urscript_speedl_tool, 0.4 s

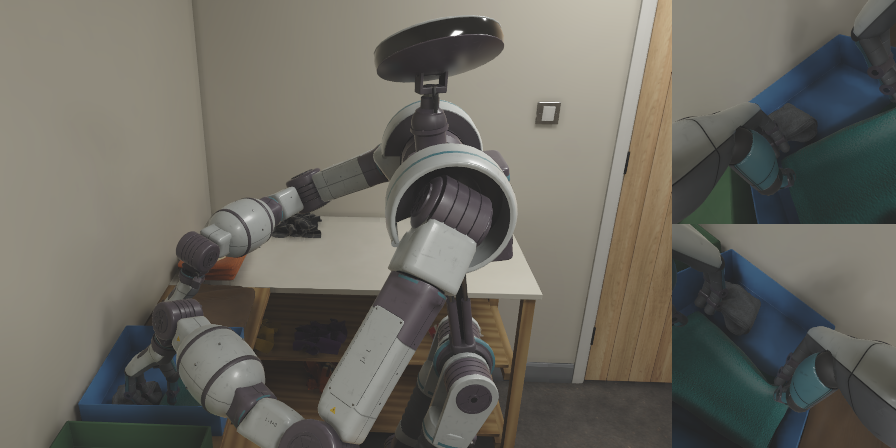R -383 940 1368, 33 94 -1, -94 33 -3, 2, tips 22 41 154, 31 61 154, 7 65 154. L -412 956 1158, 17 99 0, 98 -17 -10, 30, tips 22 -33 153, 30 -83 154, 5 -84 155. Base. Camera 1815, 0 41 91, 100 0 0

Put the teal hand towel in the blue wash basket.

speedl(in_tool([0.000, 0.000, 0.000, 0.00, 0.00, 0.00]), a=5) # right
rq_move(255) # right
set_thumb([0.000, 0.000, 0.000]) # right
set_index([0.000, 0.000, 0.000]) # right
set_middle([0.000, 0.000, 0.000]) # right
speedl(in_tool([0.000, -0.010, 0.041, 0.02, -0.01, 0.00]), a=5) # left
rq_move(190) # left
set_thumb([0.000, 0.000, 0.000]) # left
set_index([0.000, 0.000, 0.000]) # left
set_middle([0.000, 0.000, 0.000]) # left
set_base([0.000, 0.000, 0.000])
